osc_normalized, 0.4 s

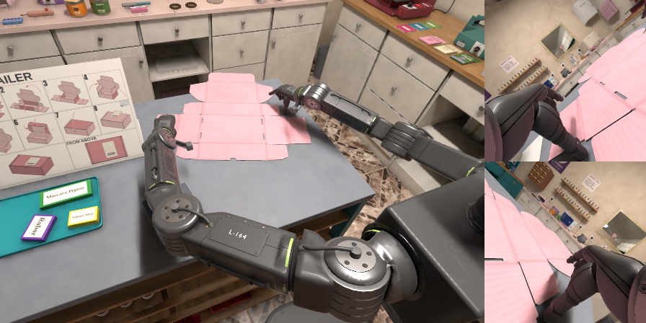R 770 -52 30, 39 11 -91, 88 24 41, 59, tips 11 -9 104, 13 88 104, 5 36 63, -8 33 56, -18 32 50. L 733 365 35, 48 -14 -86, -83 24 -50, 60, tips 12 10 103, 13 -89 104, 5 -36 63, -8 -33 56, -18 -33 50. Base. Camera 3 441 685, 60 -28 -75, -37 -93 5

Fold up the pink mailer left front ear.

[-0.073, -0.037, -0.006, -0.012, 0.033, 0.005, -0.53, 0.009, -0.012, -0.003, 0.000, 0.000, 0.000, 0.000, 0.000, 0.000, 0.000, 0.000, 0.000, 0.000, 0.000, 0.000, -0.103, -0.119, -0.006, 0.026, 0.072, -0.062, -0.52, 0.005, 0.007, -0.004, 0.000, 0.000, 0.000, 0.000, 0.000, 0.000, 0.000, 0.000, 0.000, 0.000, 0.000, 0.000, 0.000, 0.000, 0.000]
